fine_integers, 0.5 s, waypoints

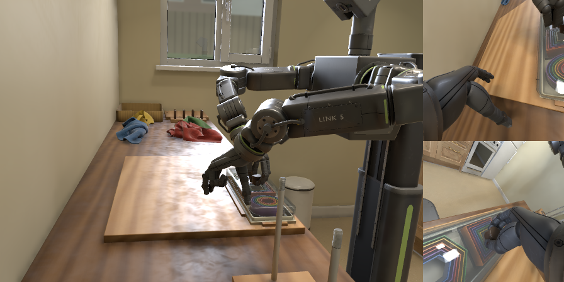R 380 124 73, 0 3 -100, -48 88 3, 18, tips 13 24 103, 20 55 105, 4 55 104, -8 36 47, -18 35 43. L 498 304 105, 0 0 -100, -71 71 0, 81, tips 13 11 103, 20 -89 104, 5 -89 105, -8 -33 56, -18 -33 50. Base. Camera 653 1009 388, -16 -96 -22, -99 15 4
37991,12375,7296,-7746,30368,468,1781,1257,2438,10337,1991,5496,10459,428,5462,10416,-815,3600,4675,-1846,3543,4266,49764,30364,10468,-11969,28989,39,8060,1281,1093,10294,2030,-8936,10413,543,-8918,10545,-844,-3341,5566,-1811,-3273,5037,0,0,0

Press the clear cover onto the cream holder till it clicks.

37927,12354,9058,-7746,30386,458,4124,1276,1069,10410,2015,6465,10558,523,6450,10519,-810,3366,5292,-1858,3394,4652,49755,30338,10483,-11966,28988,47,8060,1294,1081,10299,2026,-8954,10406,539,-8937,10542,-849,-3339,5555,-1790,-3267,5042,-4,-18,-2
